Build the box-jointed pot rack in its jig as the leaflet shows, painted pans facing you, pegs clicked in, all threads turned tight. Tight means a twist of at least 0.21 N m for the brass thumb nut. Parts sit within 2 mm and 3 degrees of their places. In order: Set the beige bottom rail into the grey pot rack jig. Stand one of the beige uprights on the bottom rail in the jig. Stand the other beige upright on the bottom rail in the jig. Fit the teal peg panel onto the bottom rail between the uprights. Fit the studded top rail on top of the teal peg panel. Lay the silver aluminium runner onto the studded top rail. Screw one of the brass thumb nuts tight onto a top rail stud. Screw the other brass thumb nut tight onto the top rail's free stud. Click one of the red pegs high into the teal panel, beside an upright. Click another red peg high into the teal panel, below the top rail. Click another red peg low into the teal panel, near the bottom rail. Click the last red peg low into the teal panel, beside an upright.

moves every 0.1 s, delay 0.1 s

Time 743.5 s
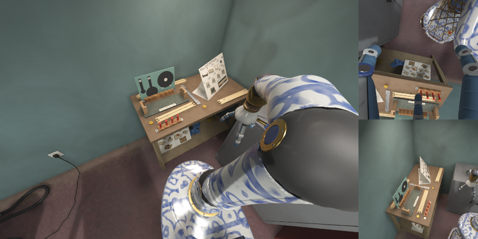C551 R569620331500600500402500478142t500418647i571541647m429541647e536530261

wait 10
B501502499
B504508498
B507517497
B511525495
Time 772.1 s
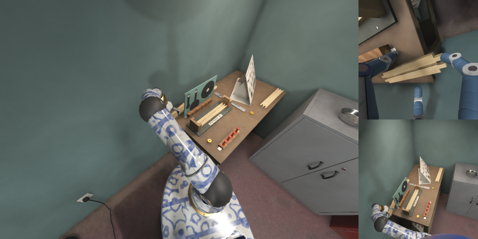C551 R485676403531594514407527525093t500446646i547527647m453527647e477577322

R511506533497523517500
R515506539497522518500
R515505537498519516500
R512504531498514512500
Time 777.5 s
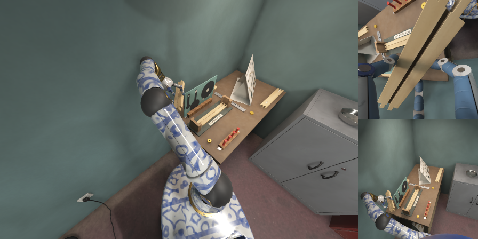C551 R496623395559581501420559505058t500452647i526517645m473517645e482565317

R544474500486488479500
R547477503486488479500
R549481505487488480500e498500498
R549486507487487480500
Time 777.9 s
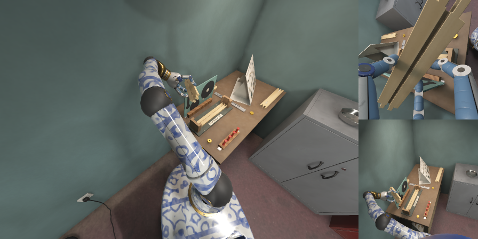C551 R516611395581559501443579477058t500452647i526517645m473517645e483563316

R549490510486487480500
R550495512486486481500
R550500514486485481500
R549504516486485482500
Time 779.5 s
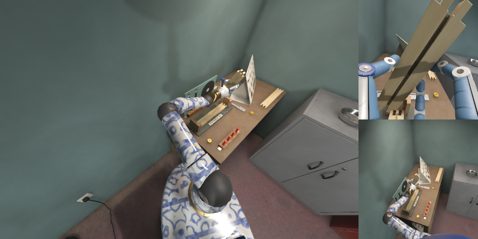C551 R595628428579495562560528425053t500454646i521520644m478519644e489602340

R510507505
Ri496485496m504489497
R499499500500499500500
R500499500
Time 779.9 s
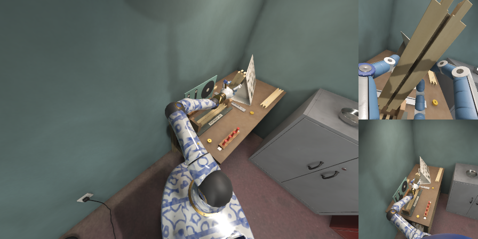C551 R600632432574495567566520428053t500454646i521519644m478518644e495604344

hold
R502505500i496485496m503489498
R504515499500501499500
R504519499500502499500
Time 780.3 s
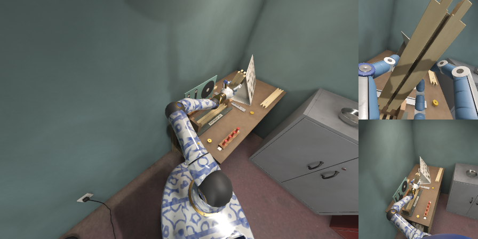C551 R601633432574495567567520428053t500453646i522519644m478518644e495604344

R502516500i497484497m502489498
R502510499
R502504498
R502501498
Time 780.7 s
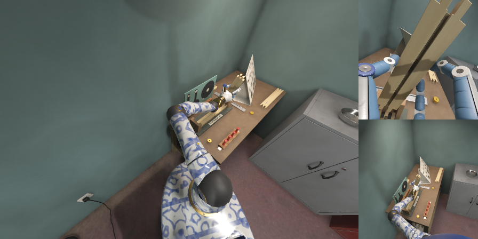C551 R602639431575494566566519427054t500453646i522519645m478518644e496610345

R502500497i498484496m501488498
R500501501498500498500
R496502508494500494500
R493504512491501491500
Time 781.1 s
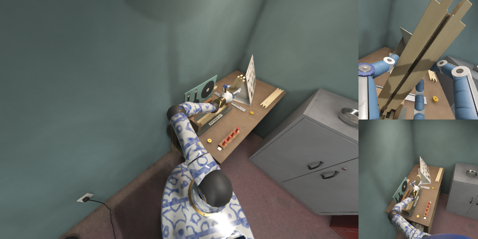C551 R603640431575494566566519427054t500453646i522518644m477517644e496611345

R492508514490501491500i499484497m500490498
R493508512492501493500
hold
R499500501
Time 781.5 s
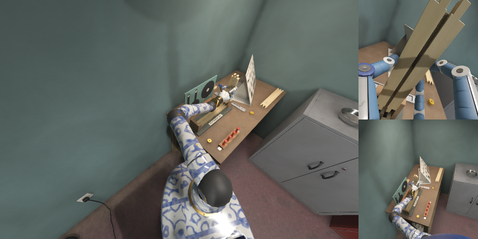C551 R599643436575494566566499425054t500452646i522518644m477517644e496618345

hold
hold
R503506501501499499500i499485497m499489499
R504511502
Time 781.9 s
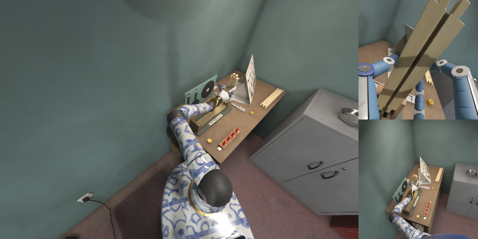C551 R599643437575494566566498425054t500452646i522517645m477517644e496618345

R503513501501500500500
R502512500
R502511501500500500500
R502509502499500501500
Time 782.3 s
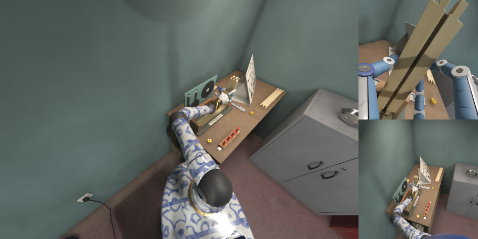C551 R600649437574493567567499425054t500452646i522518645m477517644e498622345

R501509501498500502500e500505499
R501509501498500502500e500504499
R501508501
R501506500499500501500
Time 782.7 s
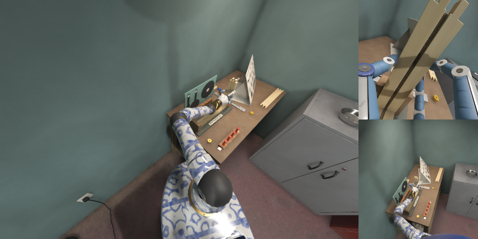C551 R601653438574497567567499426054t500452646i523517645m477517644e499624345

hold
Rm498489499
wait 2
R501501500
Rt500516498i496493498m501496500
R501500500t500505500i500496500m499497500
Rt500499500i501500500m499500500
Rt500499500i502500500
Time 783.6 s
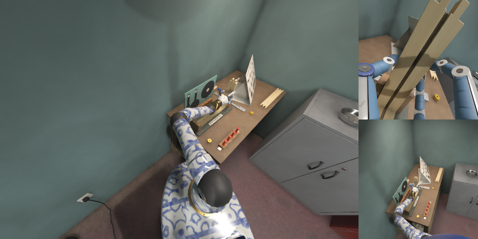C551 R601654438574498567567499426055t500451647i523518645m478518644e499624346

Rt500499500i502500500m498500500
Rt500498500i503501500m497501500
R500500500t500495500i508503501m491503501
Rt500489500i519508501m480509502
Rt500490500i520508501m480509502
